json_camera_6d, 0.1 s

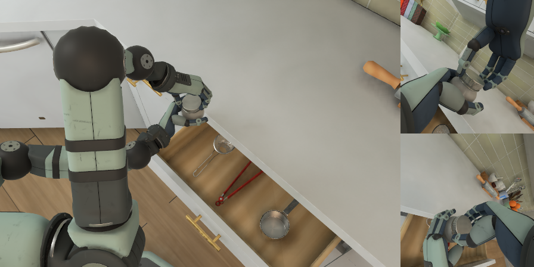R -20 -79 877, 9 55 83, 98 -21 3, 41, tips 14 11 105, 17 64 105, 3 64 106, -11 58 102. L 3 -63 906, 99 -15 5, 15 85 -50, 51, tips 12 -7 104, 18 -72 105, 3 -71 105, -10 -71 102. Camera 1758, -8 -49 -87
{"right": {"position": [-0.020, -0.079, 0.877], "rotation": [-0.194, -0.810, 0.553, 0.976, -0.214, 0.030], "gripper": 0.041, "thumb": [0.014, 0.011, 0.105], "index": [0.017, 0.064, 0.105], "middle": [0.003, 0.064, 0.106], "ring": [-0.011, 0.058, 0.102]}, "left": {"position": [0.003, -0.063, 0.906], "rotation": [-0.036, -0.503, -0.864, 0.153, 0.851, -0.502], "gripper": 0.051, "thumb": [0.012, -0.007, 0.104], "index": [0.018, -0.072, 0.105], "middle": [0.003, -0.071, 0.105], "ring": [-0.010, -0.071, 0.102]}}

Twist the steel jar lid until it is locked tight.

{"right": {"position": [-0.020, -0.079, 0.877], "rotation": [-0.194, -0.811, 0.552, 0.977, -0.213, 0.031], "gripper": 0.026, "thumb": [0.015, 0.042, 0.097], "index": [0.016, 0.045, 0.101], "middle": [0.004, 0.054, 0.103], "ring": [-0.010, 0.056, 0.101]}, "left": {"position": [0.003, -0.062, 0.904], "rotation": [-0.039, -0.500, -0.865, 0.152, 0.852, -0.500], "gripper": 0.043, "thumb": [0.013, -0.016, 0.104], "index": [0.018, -0.066, 0.105], "middle": [0.003, -0.069, 0.105], "ring": [-0.010, -0.069, 0.102]}}
